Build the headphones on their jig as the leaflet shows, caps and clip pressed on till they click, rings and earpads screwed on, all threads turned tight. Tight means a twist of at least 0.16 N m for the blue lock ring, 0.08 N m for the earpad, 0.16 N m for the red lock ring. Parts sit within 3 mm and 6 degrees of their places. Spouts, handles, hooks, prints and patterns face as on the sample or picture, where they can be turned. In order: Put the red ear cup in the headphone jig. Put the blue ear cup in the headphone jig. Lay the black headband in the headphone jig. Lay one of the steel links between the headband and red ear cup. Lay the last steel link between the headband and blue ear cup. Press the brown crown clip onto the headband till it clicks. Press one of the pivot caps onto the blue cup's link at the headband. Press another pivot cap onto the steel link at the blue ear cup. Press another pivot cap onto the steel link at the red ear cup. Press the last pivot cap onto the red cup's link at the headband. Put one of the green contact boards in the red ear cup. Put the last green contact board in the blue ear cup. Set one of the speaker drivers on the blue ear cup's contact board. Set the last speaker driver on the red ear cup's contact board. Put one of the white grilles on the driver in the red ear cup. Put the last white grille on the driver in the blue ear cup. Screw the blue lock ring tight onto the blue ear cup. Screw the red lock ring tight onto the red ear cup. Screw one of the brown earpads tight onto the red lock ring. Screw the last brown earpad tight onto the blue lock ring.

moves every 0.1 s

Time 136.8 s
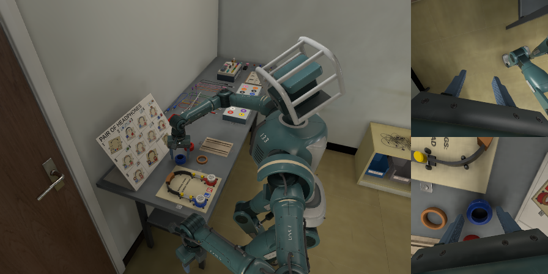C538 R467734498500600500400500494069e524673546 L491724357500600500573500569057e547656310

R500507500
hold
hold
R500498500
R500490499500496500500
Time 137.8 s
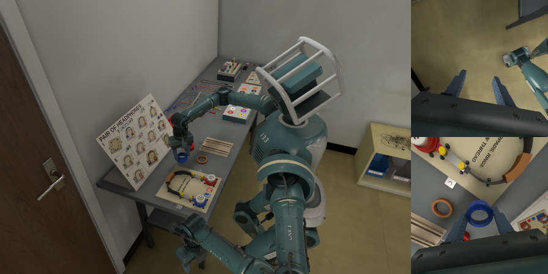C538 R472723487500600500417500445055e522668544 L491724357500600500573500569057e547656310

R522493445500446499500
R523498443500445500500
R523499443500445500500
R523500443500444500500
R522500443500444499500
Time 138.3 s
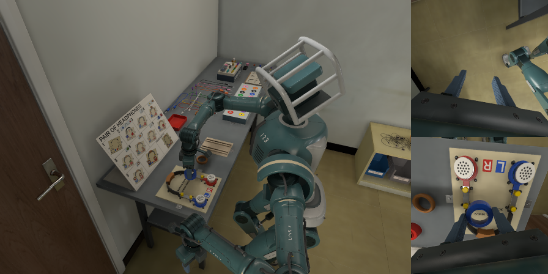C538 R484722457500600501502501400055e513667528 L491724357500600500573500569057e547656310

R522500444500445499500
R521500447500448500500
R519501453499453500500
R515500462499462500500
R511500472500473500500
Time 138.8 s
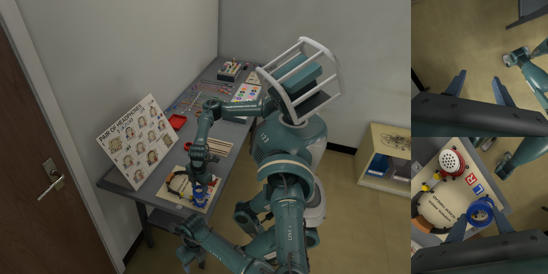C538 R493721433501600501575500433055e507666508 L491724357500600500573500569057e547656310

R506500485500485500500
R502500495
hold
hold
R500503501
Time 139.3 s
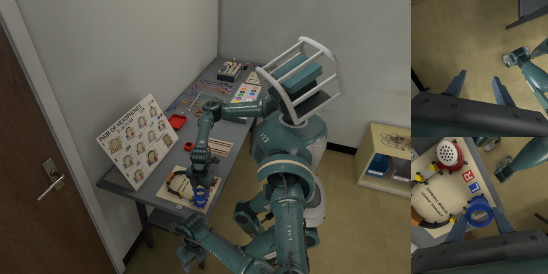C538 R494722431501600501580500440055e507666504 L491724357500600500573500569057e547656310

R499506501
R499509501
R500510500
R500511500
R500511500
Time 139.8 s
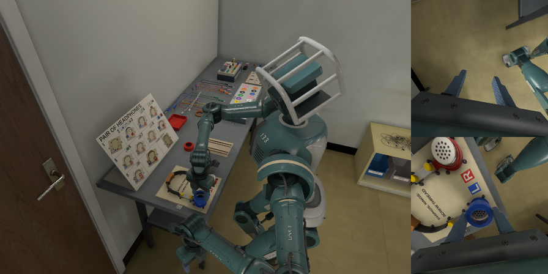C538 R494727431501600501580500440055e507668504 L491724357500600500573500569057e547656310

R500511500
R500509500
R500506500
hold
hold
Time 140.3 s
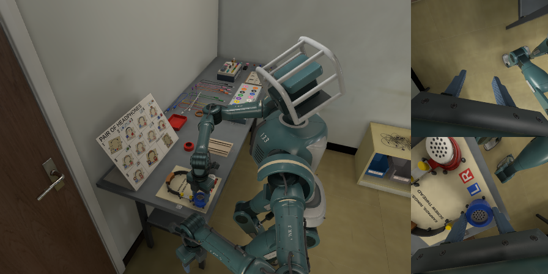C538 R494729431500600500580500440055e507669504 L491724357500600500573500569057e547656310

R500503500500524500500
R500503500500547500500
R500502500501558500500e502511499
R500502500501559499500
R500502500500560499500
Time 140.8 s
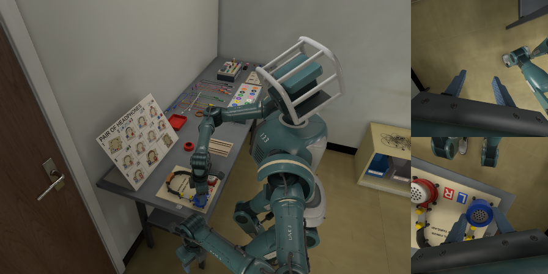C538 R494729431501600501509500400055e508673504 L491724357500600500573500569057e547656310

R500502500500560500500
R500502500501560500500
R500502500501560499500
R500502500500560499500
R500502500500560500500
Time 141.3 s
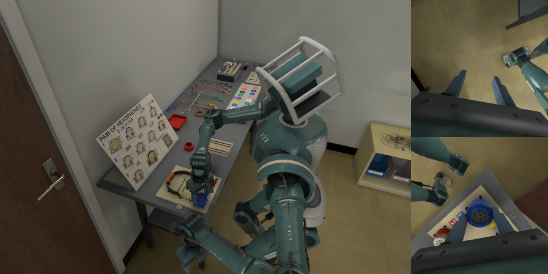C538 R494729430500600500417500444055e509676504 L491724357500600500573500569057e547656310

R500502500500559500500e503513498
R500502500500559499500
R499502500500560499500
R500502501500560499500
R500502501500560499500
